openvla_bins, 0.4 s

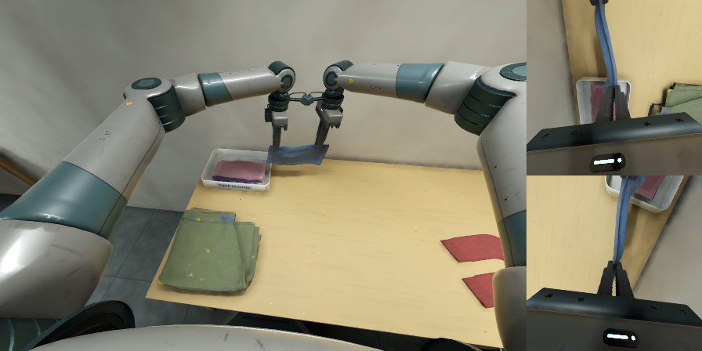R 226 -125 716, 0 67 74, -8 -74 67, 7. L 51 -115 707, 0 67 75, 7 74 -66, 6. Base. Head 5 48. Camera 1472, 0 -66 -75

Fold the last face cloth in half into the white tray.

129 128 128 128 128 128 13 129 128 128 128 128 128 11 128 128 128 128 128
